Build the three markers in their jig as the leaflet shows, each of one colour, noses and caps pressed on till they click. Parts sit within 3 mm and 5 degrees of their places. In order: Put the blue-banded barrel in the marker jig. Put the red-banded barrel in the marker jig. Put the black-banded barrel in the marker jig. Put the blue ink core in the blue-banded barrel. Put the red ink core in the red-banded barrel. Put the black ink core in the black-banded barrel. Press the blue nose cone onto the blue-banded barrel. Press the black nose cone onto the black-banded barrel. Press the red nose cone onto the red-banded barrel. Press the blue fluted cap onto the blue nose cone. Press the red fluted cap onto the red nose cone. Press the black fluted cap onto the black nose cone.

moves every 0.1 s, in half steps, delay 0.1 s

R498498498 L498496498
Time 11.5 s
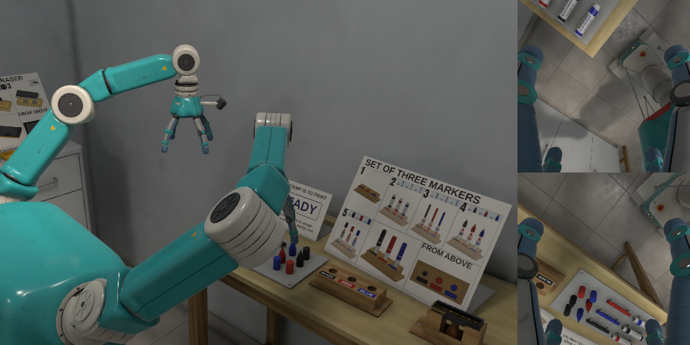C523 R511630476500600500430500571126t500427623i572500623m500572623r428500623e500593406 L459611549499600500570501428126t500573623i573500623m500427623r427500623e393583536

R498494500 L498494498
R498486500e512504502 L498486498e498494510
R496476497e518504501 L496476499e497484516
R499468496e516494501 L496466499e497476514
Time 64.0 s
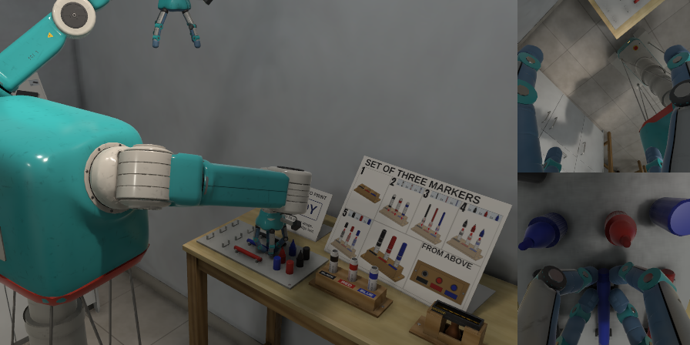C523 R515686547500600500400500491017t500484623i515500623m500515623r485500623e520609478 L449549574499600500583501444126t500573623i573500623m500427623r427500623e395532544

R508442491
R515424485498498500500
R522418480500488492500
R525422476500474480500e525442476
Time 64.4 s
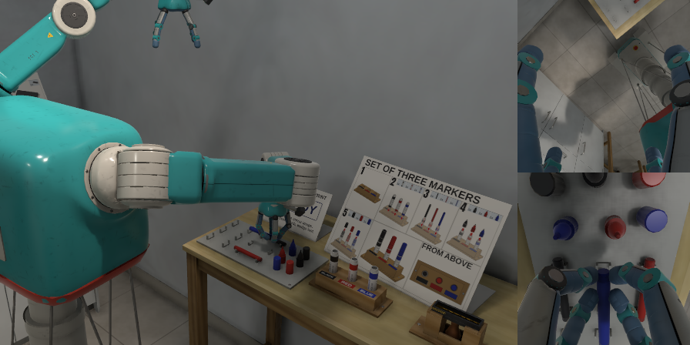C523 R517672545501600500401501490017t500485623i515500623m500515623r485500623e524604475 L449549574499600500583501444126t500573623i573500623m500427623r427500623e395532544

R528432471499464471500
R530438469500462467500
R533446467500462465500
R533452466501462464500
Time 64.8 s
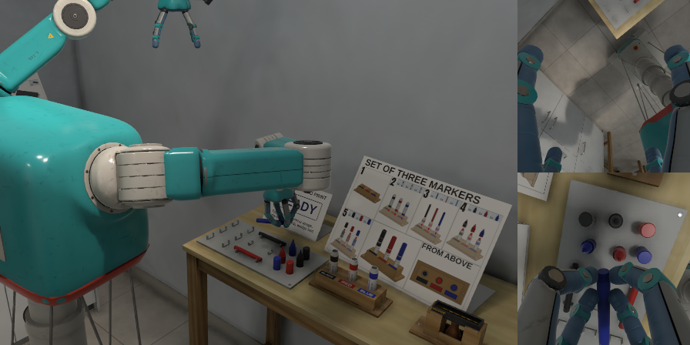C523 R524658539523597504409523464017t500485623i515500623m500515623r485500623e529592469 L449549574499600500583501444126t500573623i573500623m500427623r427500623e395533544

R533456466501464462500
R535462464501466462500
R538464462502466460500
R540468461502468458500
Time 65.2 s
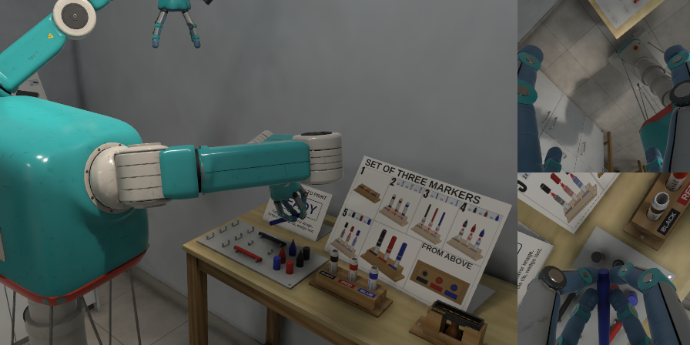C523 R533650532548587514433547443017t500485623i515500623m500515623r485500623e532584460 L449549574499600500583501444126t500573623i573500623m500427623r427500623e395533544

R540472461504470458500
R540474461504470456500
R542478459506472456500
R545480456507472454500
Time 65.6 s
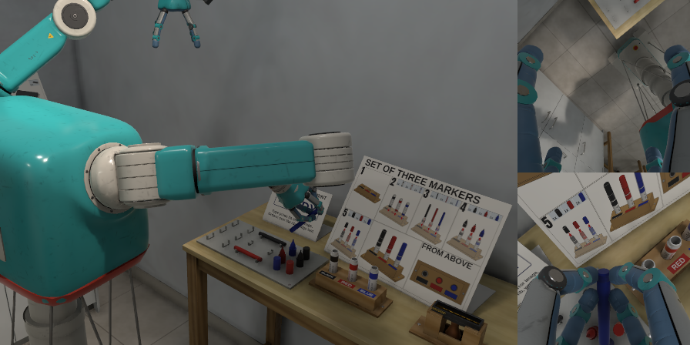C523 R543643524569566530466566433017t500485623i515500623m500515623r485500623e534581448 L449549574499600500583501444126t500573623i573500623m500427623r427500623e395533544

R545482454507474454500
R547486454509476455500
R549490454510476455500
R552492453510478455500
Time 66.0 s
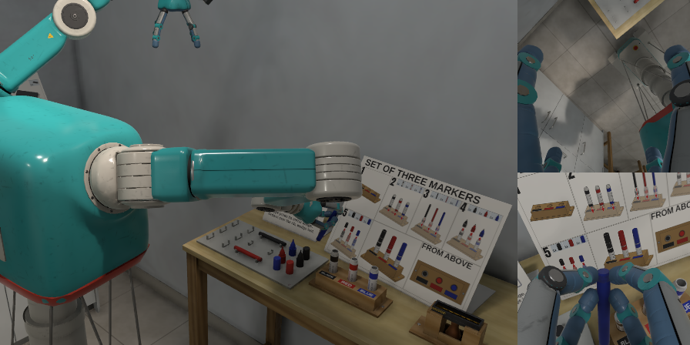C523 R553640514579539548503575434017t500485623i515500623m500515623r485500623e535581434 L449549574499600500583501444126t500573623i573500623m500427623r427500623e395533544

R554496449510478455500
R557500448512480456500
R552506451511484465500e495512471
R547510456506490477500
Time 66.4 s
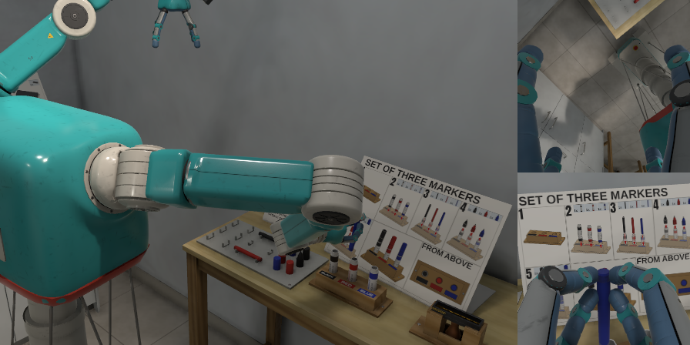C523 R566640504579508561537573443017t500485623i515500623m500515623r485500623e534584421 L449549573499600500583501444126t500573623i573500623m500427623r427500623e395533544

R537508466505494487500
R527508475
R517506485
hold
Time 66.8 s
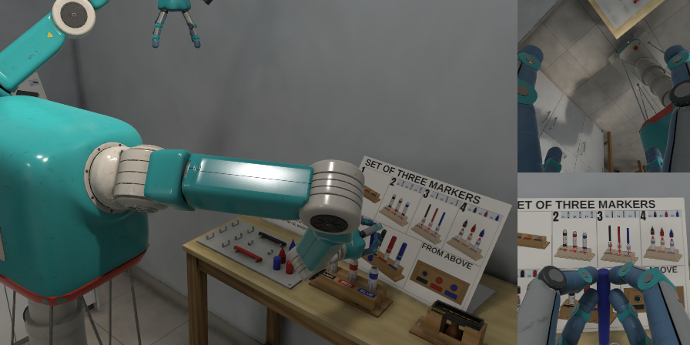C523 R573642497577500564545571446017t500485623i515500623m500515623r485500623e533585418 L449549573499600500583501444126t500573623i573500623m500427623r427500623e395532544

Ri491500496r508500498
hold
hold
R501498496
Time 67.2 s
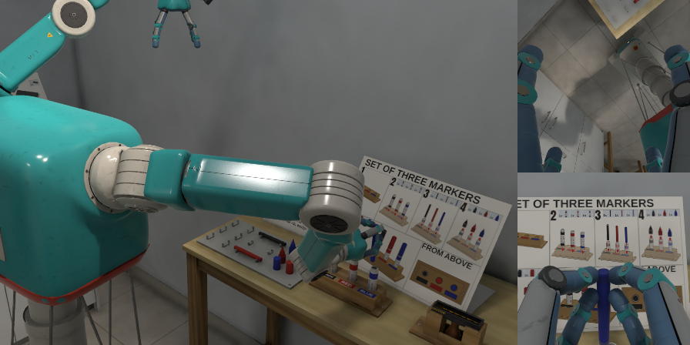C523 R574642497577500564545571446017t500485623i515500623m500515622r485500624e533585418 L449549574499600500583501444126t500573623i573500623m500427623r427500623e395532544

R503502494
R507506493m500493497r509500496
R507506495
R505504495
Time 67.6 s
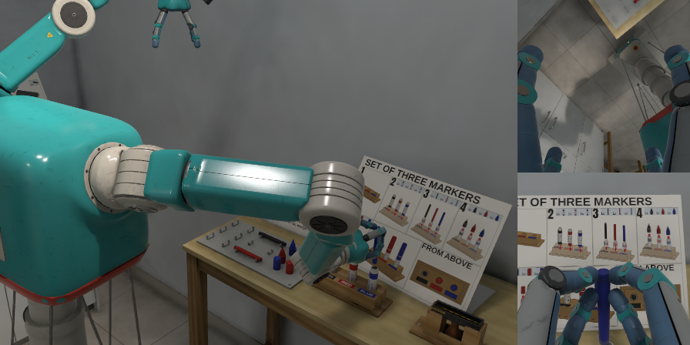C523 R575644496577500564545571446016t500485623i515500623m500515622r485500624e533585418 L449549574499600500583501444126t500573623i573500623m500427623r427500623e395532544

R503504496
R500502498
R500500498
hold
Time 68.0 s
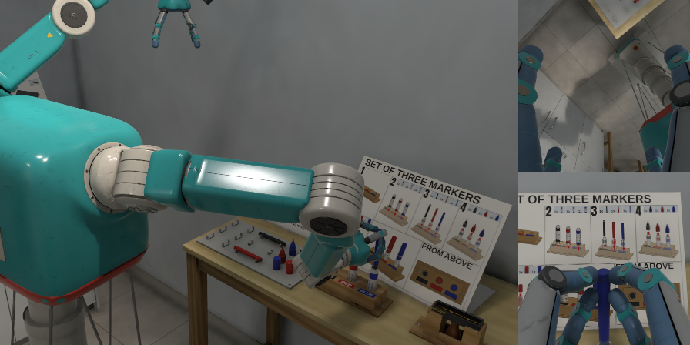C523 R576645496577500564545571446016t500485623i515500623m500515622r485500624e533586418 L449549574499600500583501444126t500573623i573500623m500427623r427500623e395532544

hold
R498496500498500502500
R498496500497500504500
R498496498497500504500
R498496498497500504500
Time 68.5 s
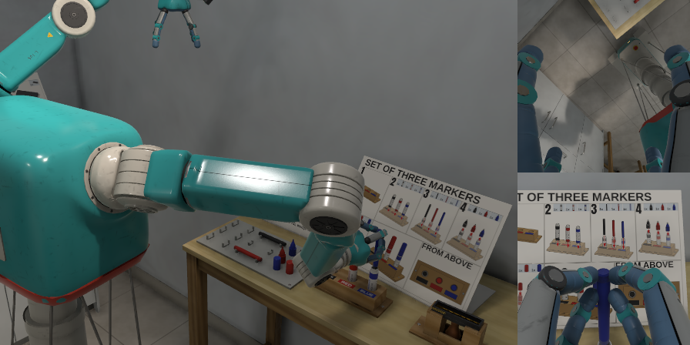C523 R576645496577502564544571445016t500485623i515500623m500515622r485500624e533586418 L449549574499600500583501444126t500573623i573500623m500427623r427500623e395532544

Rm500494497r509499495
hold
R498500500
R498502500
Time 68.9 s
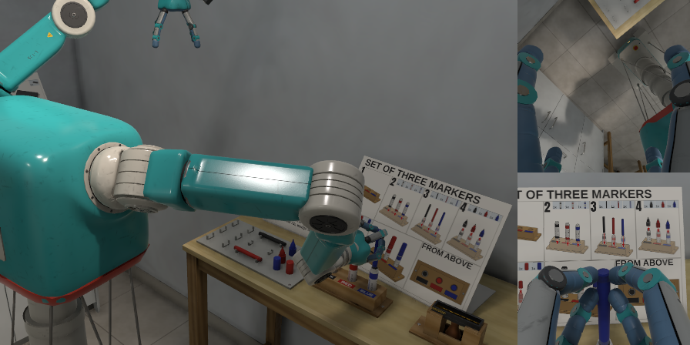C523 R576645496577504564543571444016t500485623i515500623m500515622r485500623e533585417 L449549574499600500583501444126t500573623i573500623m500427623r427500623e395532544

R500504498
R500504498
R498502500
hold
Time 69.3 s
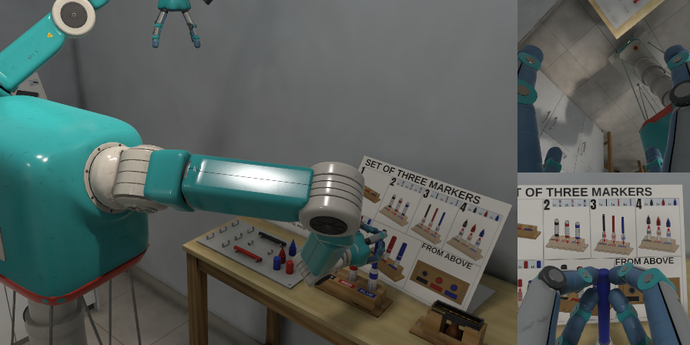C523 R576646496577504564543571444016t500485623i515500623m500515622r485500623e533586418 L449549574499600500583501444126t500573623i573500623m500427623r427500623e395532544

R500498498
hold
hold
R500504500
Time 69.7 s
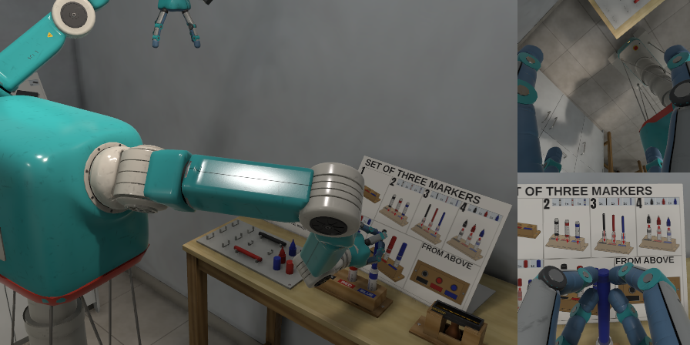C523 R576646496577504564543571444016t500485623i515500623m500515622r485500623e533586418 L449549574499600500583501444126t500573623i573500623m500427623r427500623e395532544

R500512500
R500520500
R498528498
R498532498500500498500
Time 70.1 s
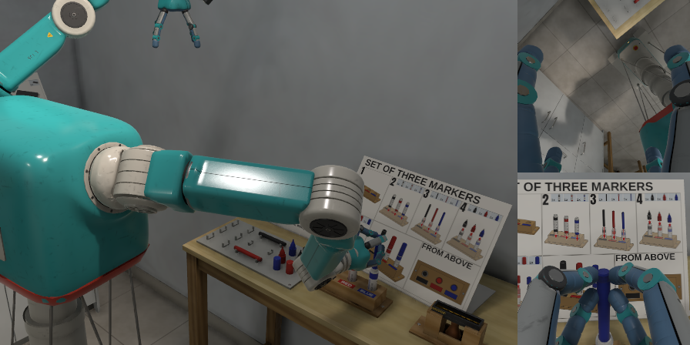C523 R576649496577504564543571444016t500485623i515500623m500515622r485500623e533588419 L449549574499600500583501444126t500573623i573500623m500427623r427500623e395532544

R498534500
R498532498
R498528498e503520519
R498522498
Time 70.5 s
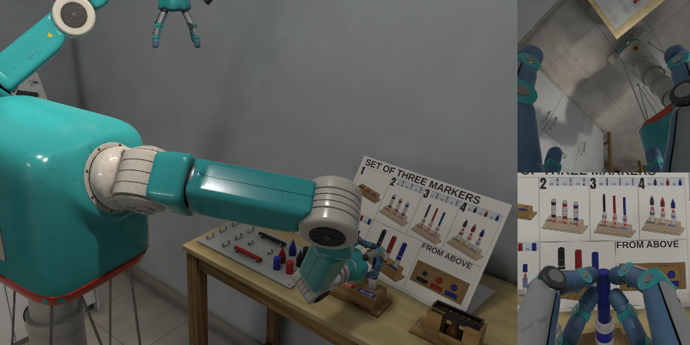C523 R576657496577503564543571445016t500485623i515500623m500515622r485500623e534594422 L449549574499600500583501444126t500573623i573500623m500427623r427500623e395532544

R500514500
hold
hold
hold
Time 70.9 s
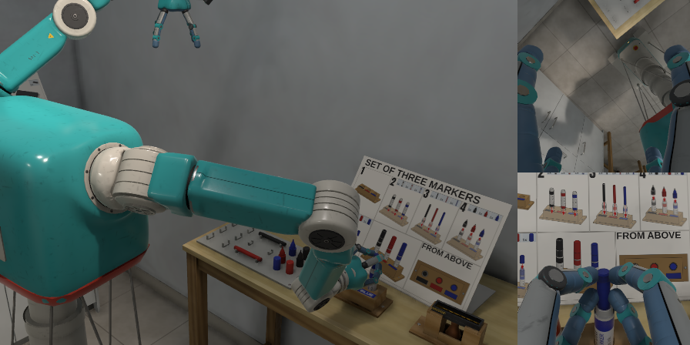C523 R576661496577503564543571445016t500485623i515500623m500515622r485500623e534597424 L449549574499600500583501444126t500573623i573500623m500427623r427500623e395533544

Rt500502499i495499498m500497499r505499498
R498498500t500499500i499500500m500499500r501500500
Rt500498500i502500500m500502500r499500500
Rt500497500i503500500m500503500r497500500
Rt500497500i504500500m500504500r497500500
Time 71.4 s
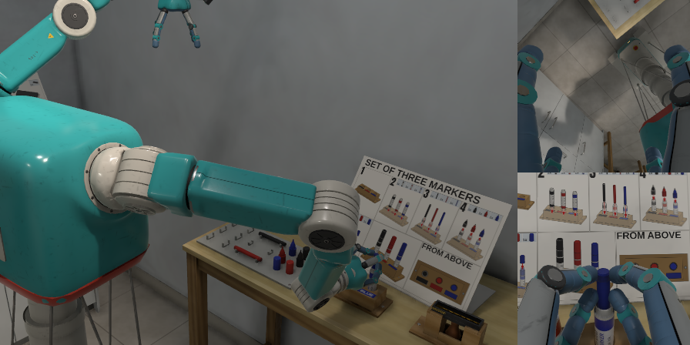C523 R576661496577504564543571445019t500483623i516500624m500515623r484500624e534597424 L449549574499600500583501444126t500573623i573500623m500427623r427500623e395533544

Ri503500500m500503500
Rt500499500i503500500r497500500
hold
R496488497t500499500m500501500
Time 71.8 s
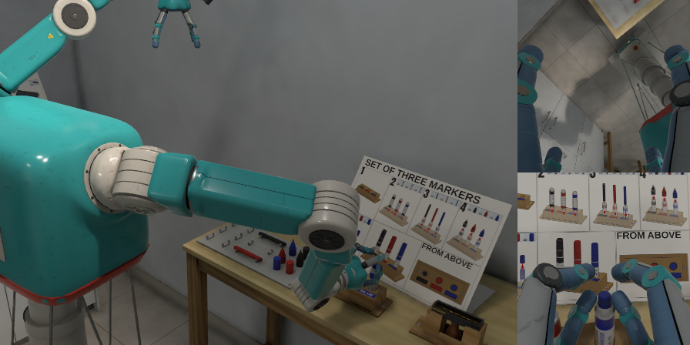C523 R576661496577504564543571445025t500480623i519500623m500519623r481500624e534597424 L449549574499600500583501444126t500573623i573500623m500427623r427500623e395533544

R493474497
R478462500
R456454506500500502500
R444456514498506512500
